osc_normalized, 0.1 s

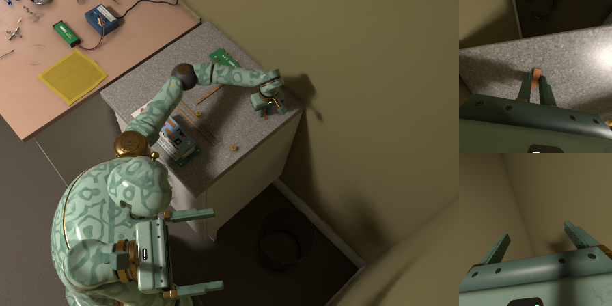R 349 -234 745, 99 3 10, 3 -100 -2, 110. L 607 459 15, 0 0 -100, -96 -26 0, 16. Base. Camera 329 -440 1508, 8 44 -89, 99 -10 4

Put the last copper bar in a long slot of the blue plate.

[0.000, 0.000, 0.000, 0.000, 0.000, 0.000, -1.00, 0.003, 0.001, 0.003, 0.000, 0.000, 0.000, 0.85, 0.000, 0.000, 0.000]
